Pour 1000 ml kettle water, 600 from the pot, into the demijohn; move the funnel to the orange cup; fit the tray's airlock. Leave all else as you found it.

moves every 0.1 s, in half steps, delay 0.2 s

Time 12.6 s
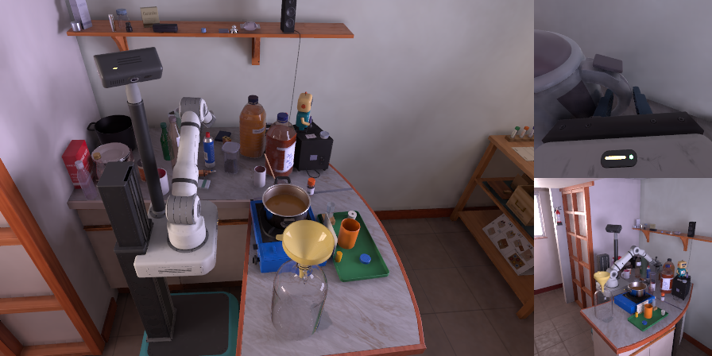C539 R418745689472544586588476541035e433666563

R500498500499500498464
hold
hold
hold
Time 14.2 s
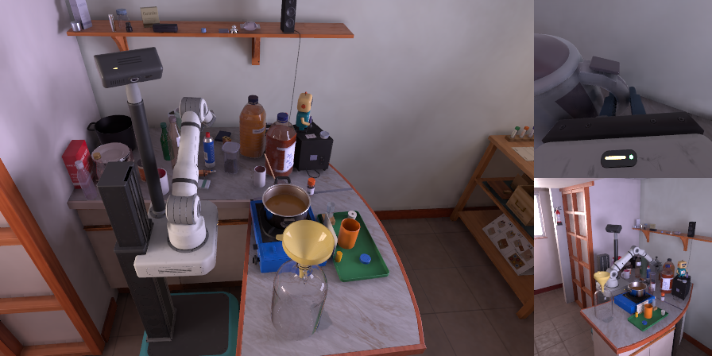C539 R418744689470545584589481541022e434666562

R504458498490502528500
R506456498491502530500
R503456497489500531500
R503452492489500531500
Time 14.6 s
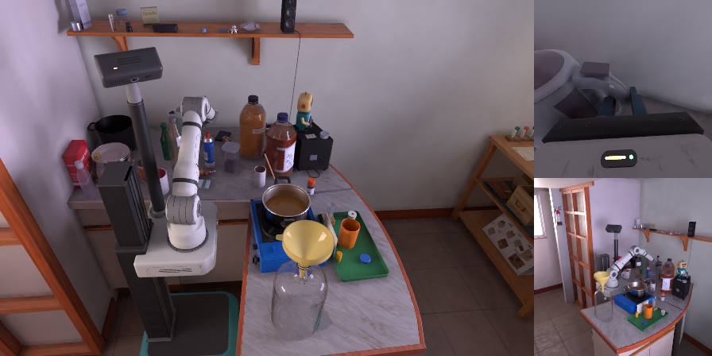C539 R418740690465546582591494542027e435665562

R503462492
R500474491494500520500
hold
hold
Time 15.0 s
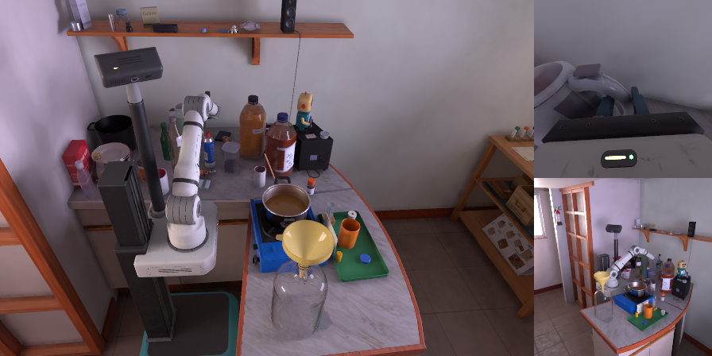C539 R419735689461545580591504542030e437664561

hold
hold
R498490494
R499490494
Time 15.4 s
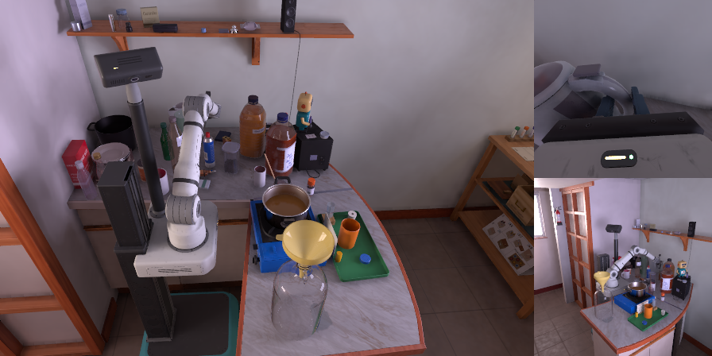C539 R419735689460545580591505542030e437664561

R499488492497500514500
R500488489
R500488489496500515500
hold
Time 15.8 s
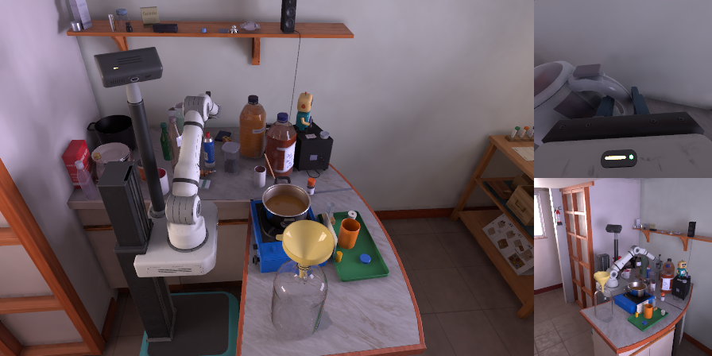C539 R419735689459544580590506542030e437664561

R499488494
hold
R504482489495502513500
R519466483496506515500
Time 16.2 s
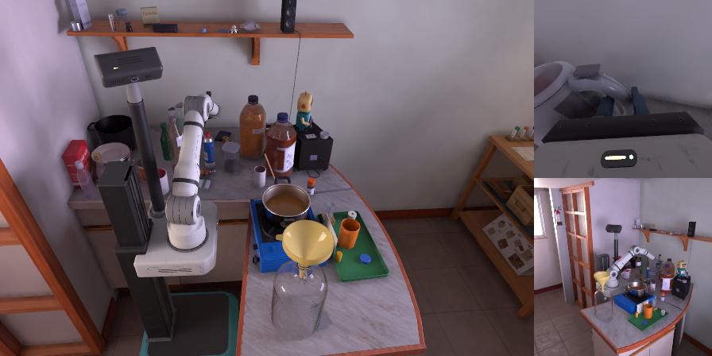C539 R419735689459544580590507542030e437664561

R535444476498510516500
R549424468498512516500
R559414461498514516500
R565406459498514516500
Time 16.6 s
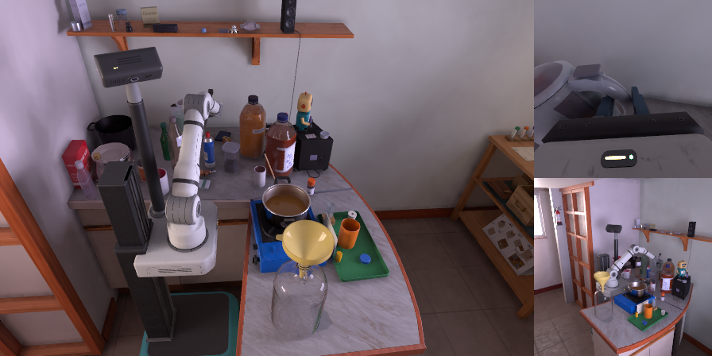C539 R425727686463543582593509537030e439658556

R570404455500516515500
R571404452500514515500
R572410445500514515500
R571414439500512515500
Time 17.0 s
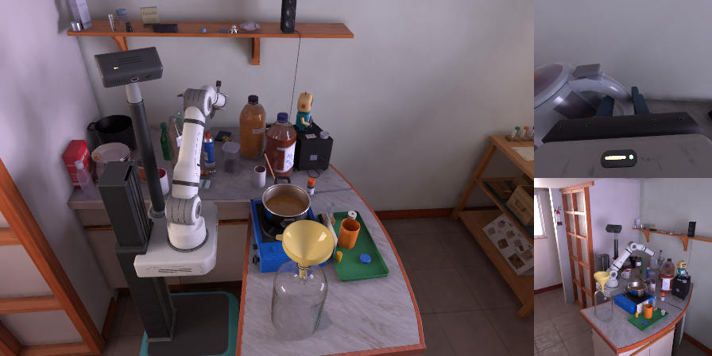C539 R439710678471541586596511527030e442647544

R573422431499510513500
R572428425499508513500
R570436420499506513500
R570442415499506513500
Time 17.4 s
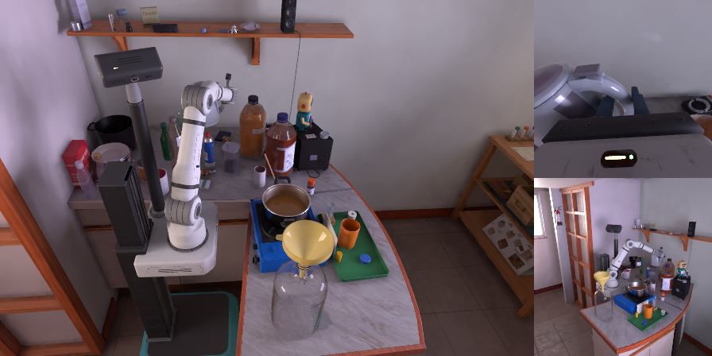C539 R454696666476540589597513520030e445638530

R568448410
R566452406498504512500
R563456403498504512500
R561460399498506512500
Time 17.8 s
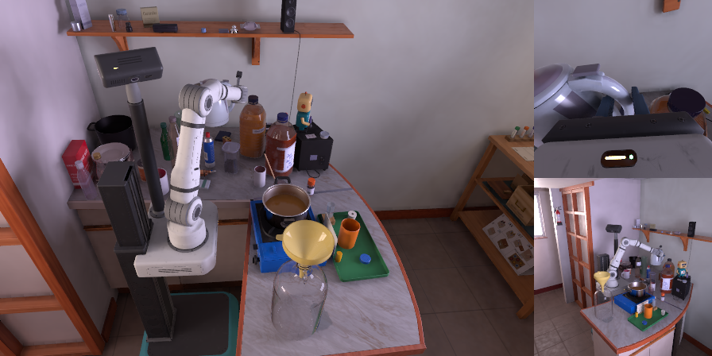C539 R468686648479539589598513517030e446632515

R558466397
R555470396498504512500
R552474394498506512500
R552476393498506512500
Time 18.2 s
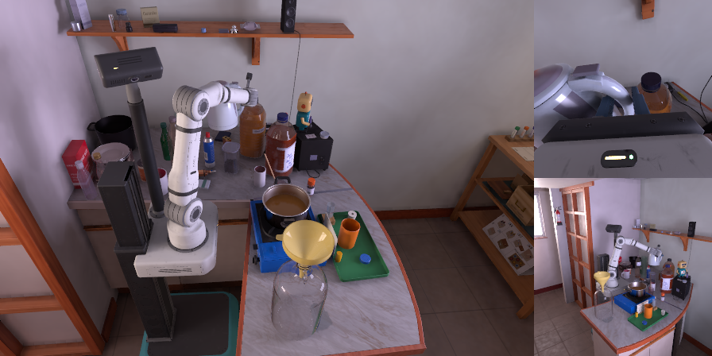C539 R481681628481539590598513515030e444628501

R552476393498506512500
R554476394
R554476394498506512500
R552476393498506512500
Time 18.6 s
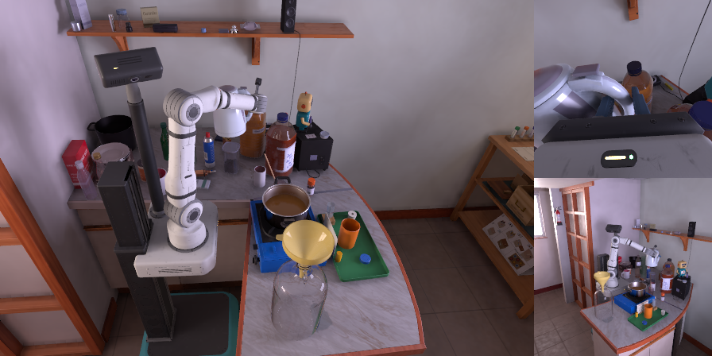C539 R492677607485540591599513511031e439626490

R552476393498508512500
R552478393499508513500
R554480394499510513500
R554480394498512512500
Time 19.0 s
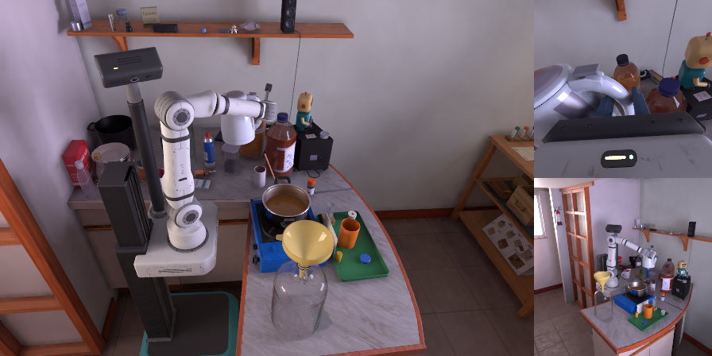C539 R503674586489540591599513506031e434625484

R552480393500514511500
R552482393500516511500
R553482392499516513500
R553482392499518513500
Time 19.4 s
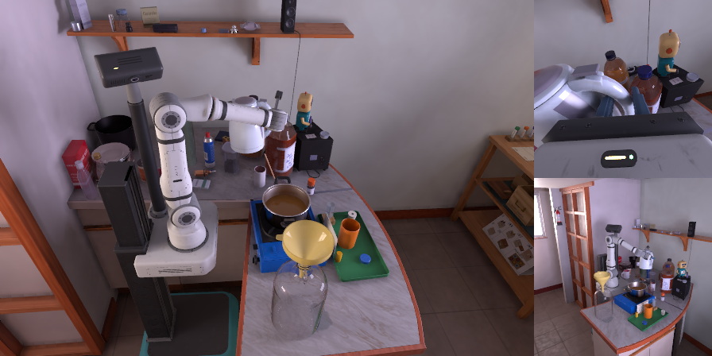C539 R514671564497540592599513497031e430625481

R553484392501520513500
R553484392502520510500
R553484392500522511500
R555486391501524513500
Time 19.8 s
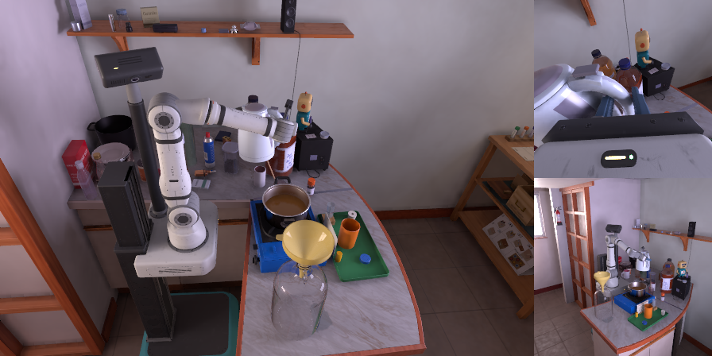C539 R525669543509541591598512485031e429625481

R554488389503526512500
R553488390503526512500
R554488389502528510500
R554486389505530511500
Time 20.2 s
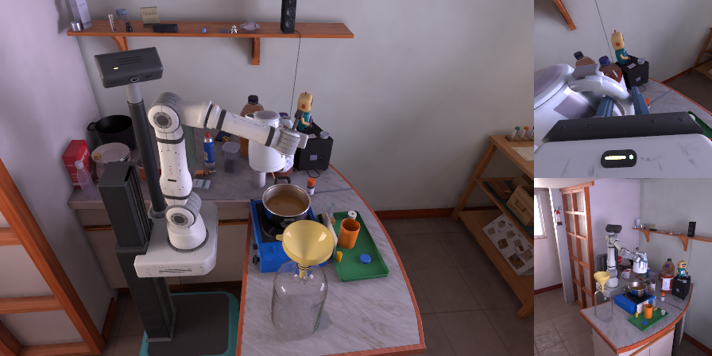C539 R536667521524542588594512468031e431625482

R554488387505530511500
R552488388505530511500
R552488388504530509500
R552488388506530508500
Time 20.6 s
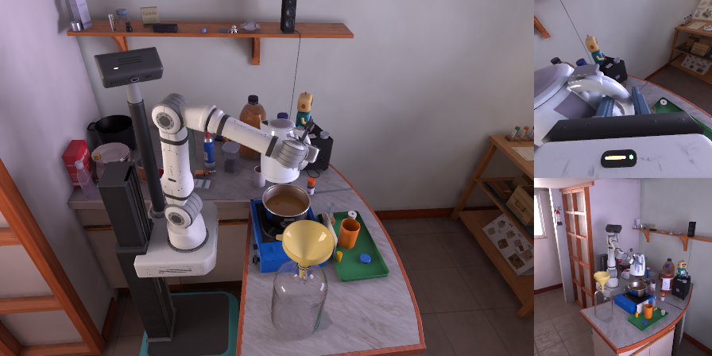C539 R547665499542542580586511449031e436625480

R553488386508530508500
R553490386508530509500
R551488386508530509500
R551488386508530508500
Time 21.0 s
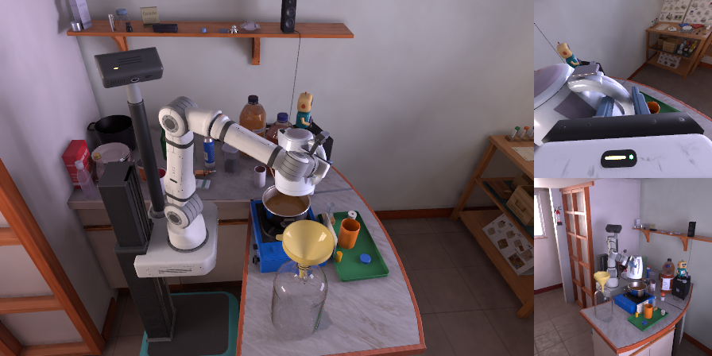C539 R559664476558543570573511433031e442626476

R551488386508530508500
R548488385509530505500
R544486385509532505500
R539486383511532504500
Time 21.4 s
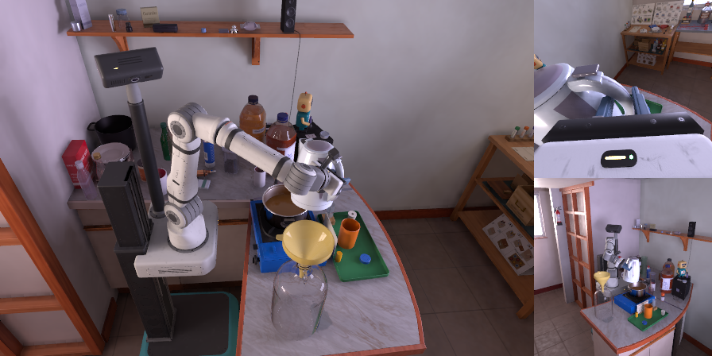C539 R569663453571543556558510419031e450628469

R535484380511532504500
R532484377511532504500
R527484377510534502500
R521484378510536502500
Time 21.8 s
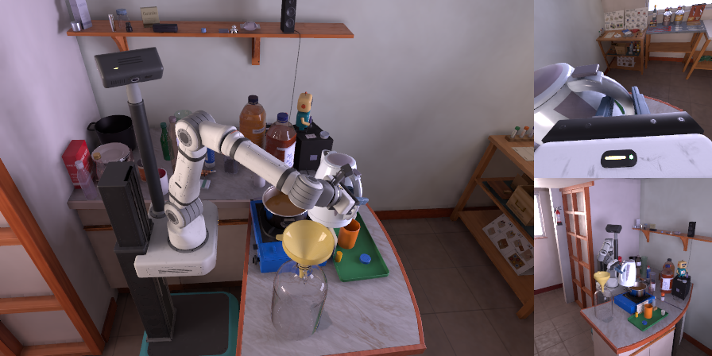C539 R578661429581543539539509408031e456630462

R518484377510536502500
R514482376509536500500
R509482374511534500500
R499480376510532498500
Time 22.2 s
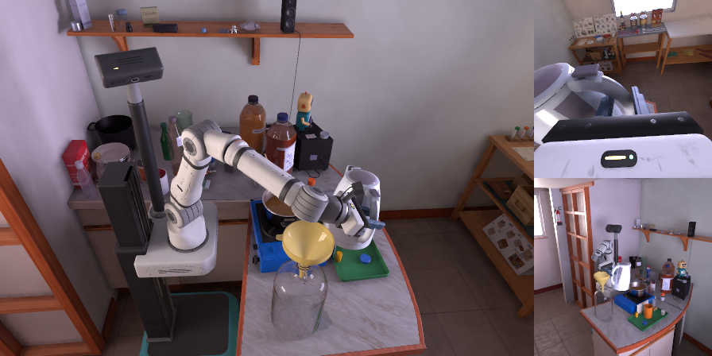C539 R582660404588544517515507401031e461633455

R488480377507530497500
R478482379503526497500
R464482382501522497500
R452482390499516498500
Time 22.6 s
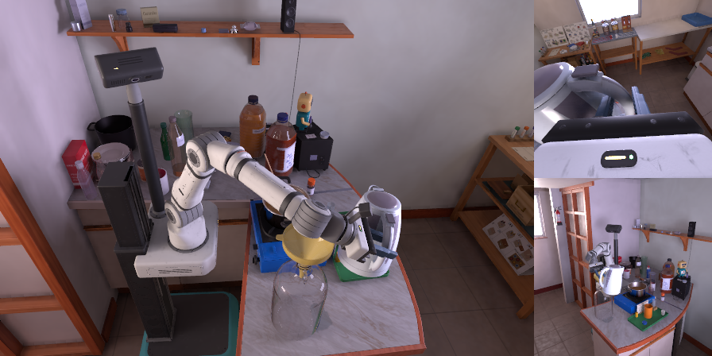C539 R582658378590543497495504400031e464637447

R440482397497510499500
R430482404495504498500
R421484412493500499500
R411484421489494500500
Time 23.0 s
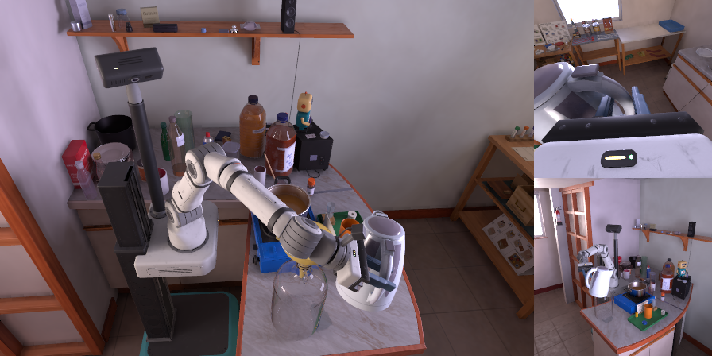C539 R571656356589543487488495401031e463641438

R406484429489492500500
R405486432489490500500
R407486436487490501500
R413488440488490503500
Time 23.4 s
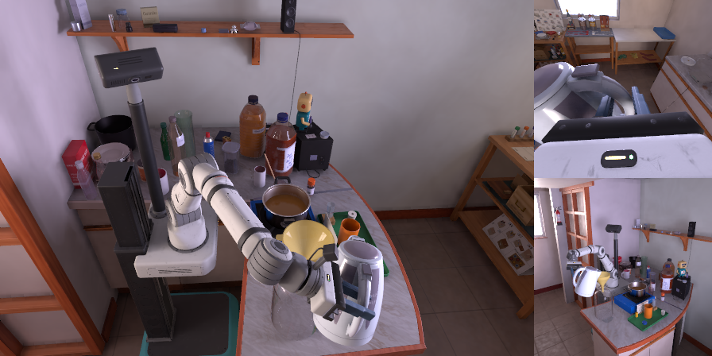C539 R554655340589543485493481402031e458644430

R423488448492492501500
R438488462496494500500
R457488475498496501500
R479490492
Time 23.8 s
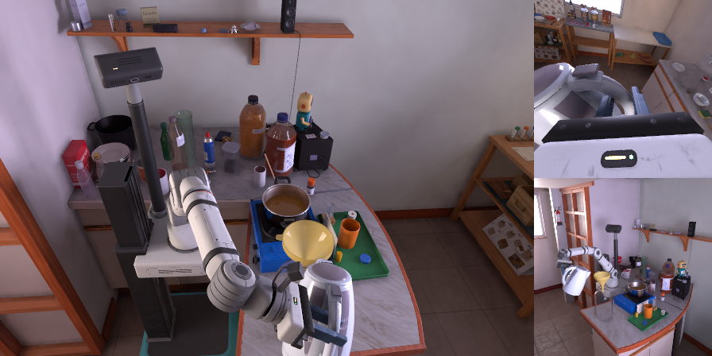C539 R539655328589543486500469405031e453648422

hold
hold
R497490508
R495486513507500495500
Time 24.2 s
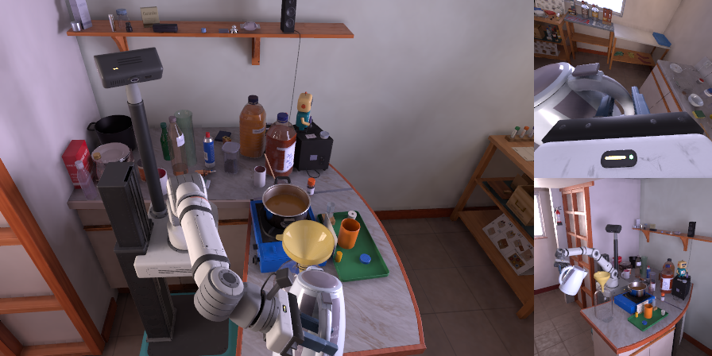C539 R537655326589543486501468405030e453649420

R495480524501500493500
R494474535495498493500
R493468544491498495500
R494470546493498494500
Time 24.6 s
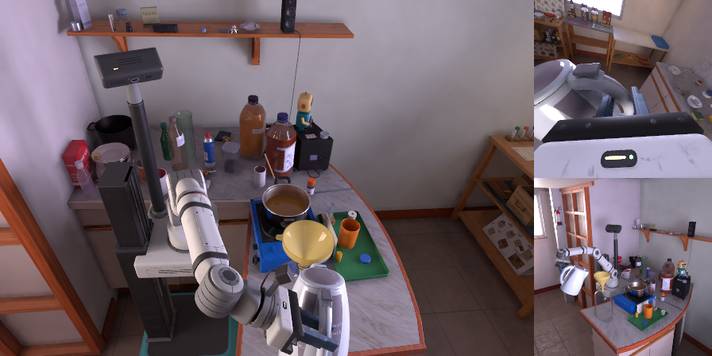C539 R537653330590540485500464407030e452645425

R498472545495498493500
R498472545493498494500
R497470543489500496500
R496468545489500496500
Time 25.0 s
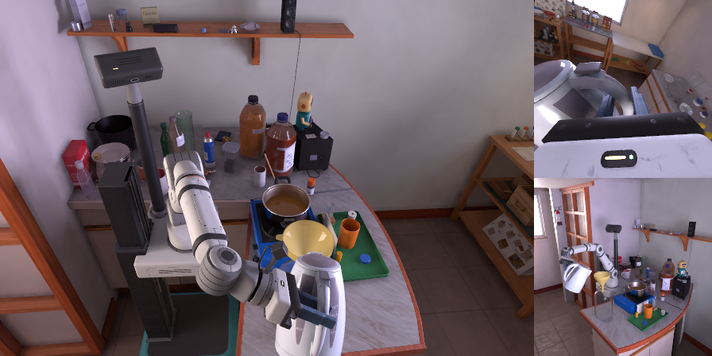C539 R537649338592536482500455411028e449639434

R496470545489498496500
R496472541489498496500
R495474539489498496500
R496476532494498496500
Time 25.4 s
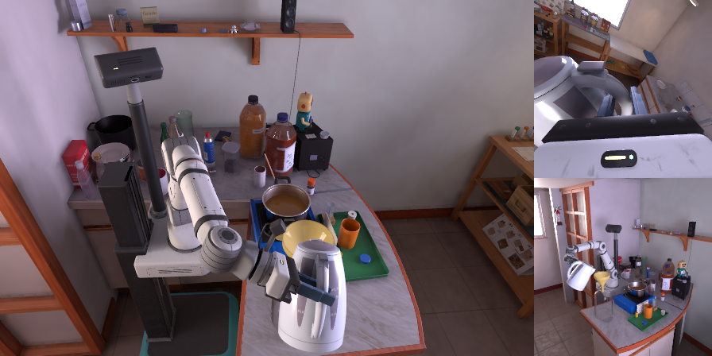C539 R537645346592532479499445416026e447634444

R495482519499500498500
hold
hold
hold
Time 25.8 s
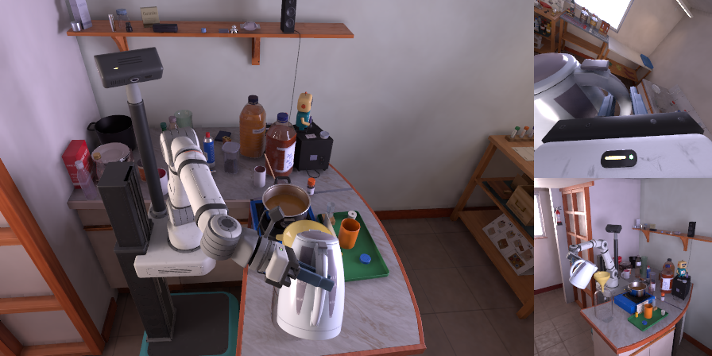C539 R537643349593530477499441419025e445632448

R495492504505500496500
hold
hold
R495490504506500498500
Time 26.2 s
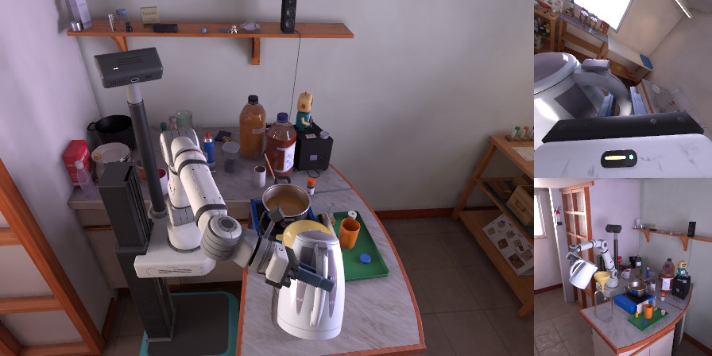C539 R537643349593529477498441419025e445632448

hold
R495490504
hold
hold
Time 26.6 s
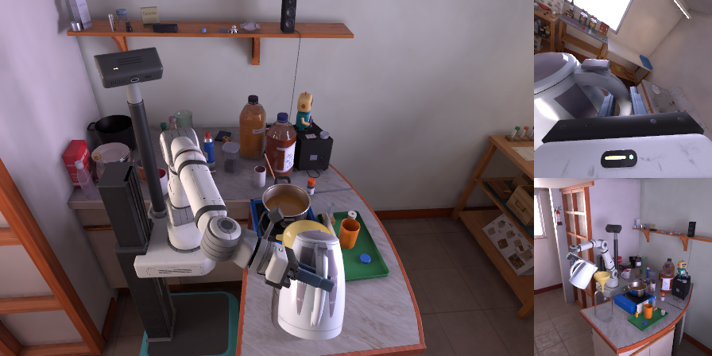C539 R537643349593528477498441419025e445632448

R494490507
R494490511506500498500
hold
R494490507
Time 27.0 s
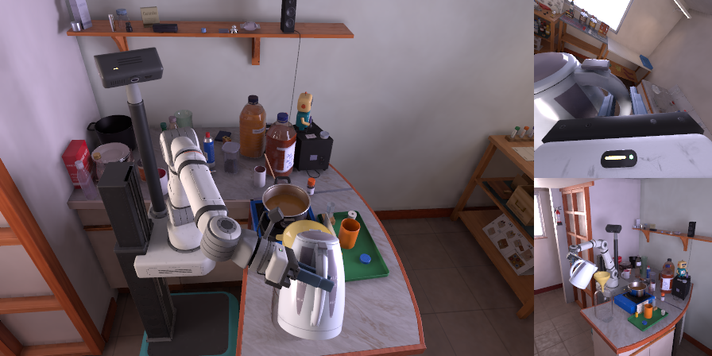C539 R537643350593528477498441419025e445632448

hold
hold
R496490506499498498500
R496488511493498499500
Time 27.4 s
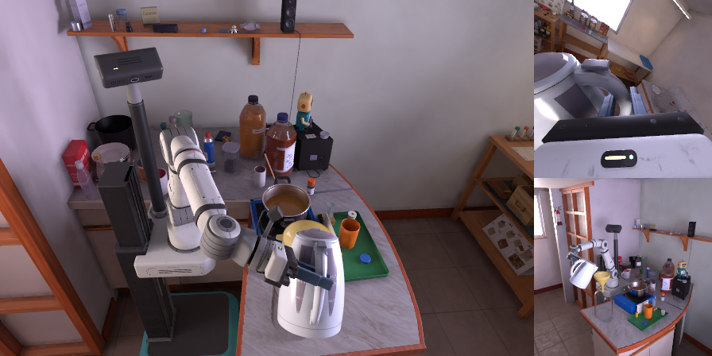C539 R537643350593528477498441419025e445632449

R496488511489498500500
R496488511491498500500
R495488509491498500500
R495488509488500498500
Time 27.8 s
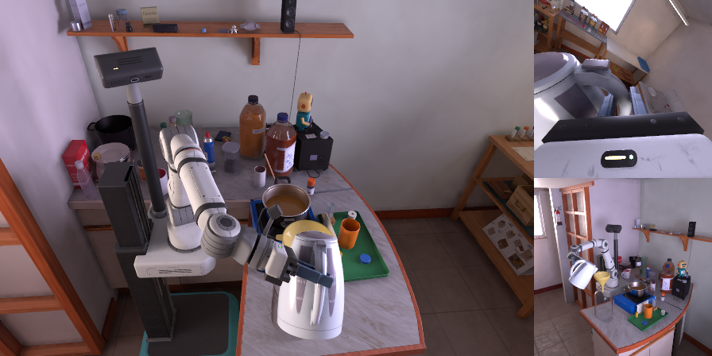C539 R537642351593527476500434425025e445631450

R496488511487500499500
R497486512487498501500
R497488508487498501500
R497490508489498500500
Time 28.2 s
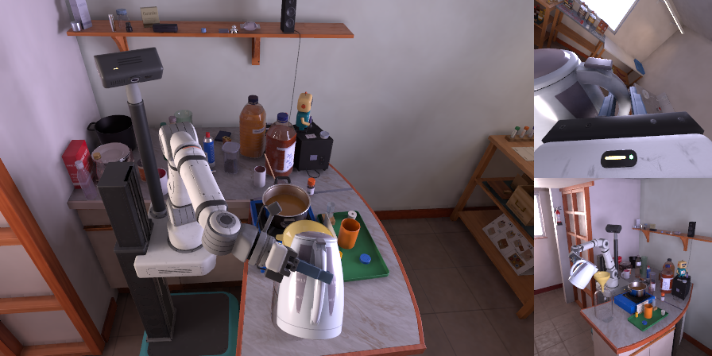C539 R537642352593524474500426432023e444630452

R496488511488498498500
R496486511487498499500
R495488509487498499500
R495490509489498500500
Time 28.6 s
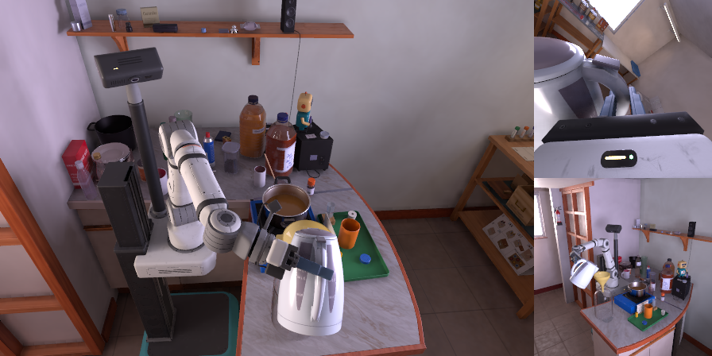C539 R537641354594522472502419441021e443630454

R496490511489498500500
R496488511489498500500
R497488508
R496490506500500500500
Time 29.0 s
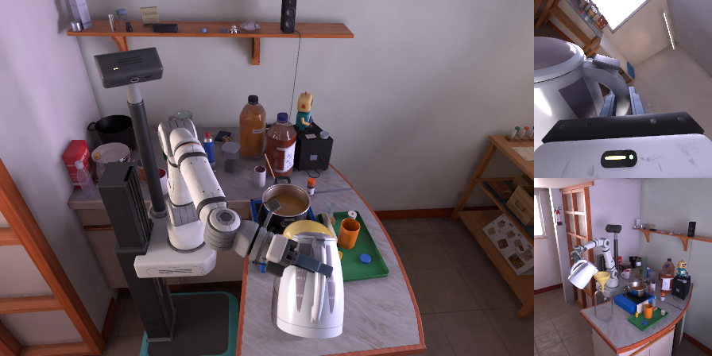C539 R537641355594520471503413450021e443629456

hold
hold
hold
R496490502499500498500
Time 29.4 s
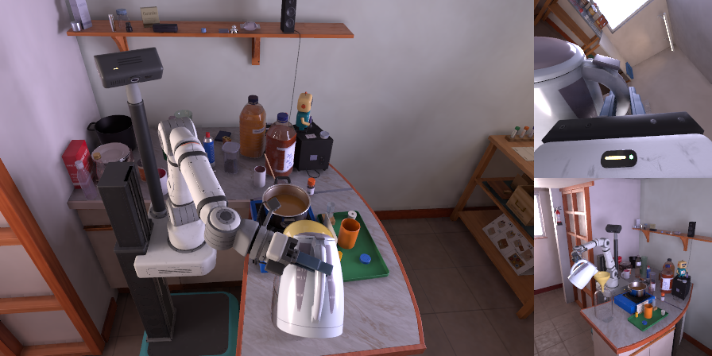C539 R537641355594520471503413451021e443629456

hold
hold
hold
hold
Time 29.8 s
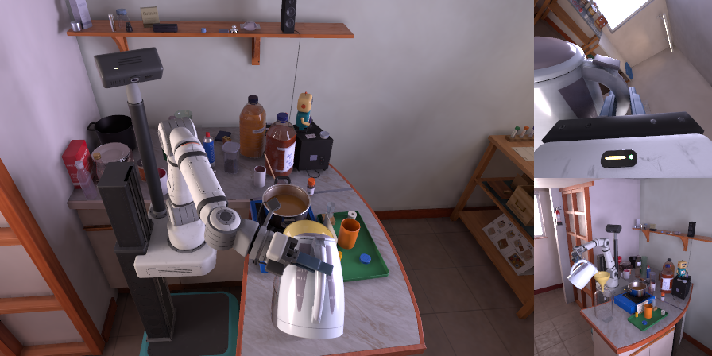C539 R537641355594519471503413452021e443629456

hold
hold
hold
hold
